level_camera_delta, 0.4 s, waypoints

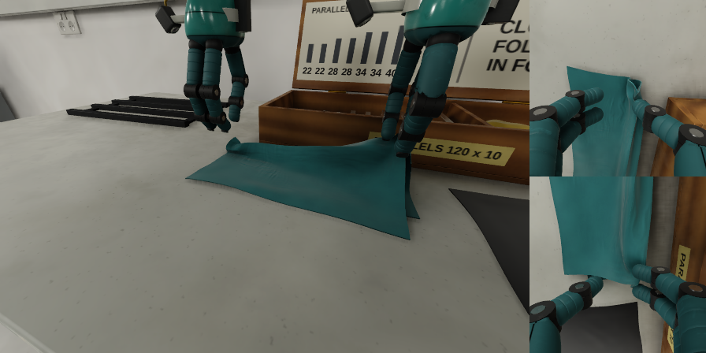R 155 82 237, -1 100 0, 38 1 92, 30, tips 0 -24 145, 12 23 147, -12 23 146. L -56 82 322, 0 100 1, 37 -1 93, 30, tips 0 24 146, 12 -23 147, -12 -23 146. Base. Head 22 30. Camera 155, 0 50 87, 100 0 0

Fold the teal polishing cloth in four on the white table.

R489468472500500500506t500497500i500503500m500503500 L488466478500500500506t500503500i500497500m500497500 B500500500
